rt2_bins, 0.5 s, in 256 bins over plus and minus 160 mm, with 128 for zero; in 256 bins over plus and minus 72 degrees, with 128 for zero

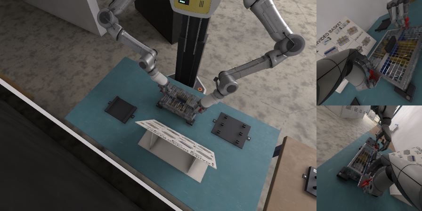R 503 -18 928, 2 5 -100, 22 97 5, 38, tips 14 24 134, 26 78 136, 6 79 135, -11 43 71. L 556 255 926, 4 -4 -100, -76 64 -6, 37, tips 15 -26 134, 26 -79 136, 7 -79 135, -11 -43 71. Base. Camera 1093 224 1843, -44 -22 -87, -39 92 -3

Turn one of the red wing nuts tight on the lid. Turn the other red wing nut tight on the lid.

0 140 160 127 128 128 123 154 128 127 128 128 128 128 128 128 128 128 128 128 151 104 127 128 128 124 153 128 129 128 128 128 128 128 128 128 128 128 128 128 128 128
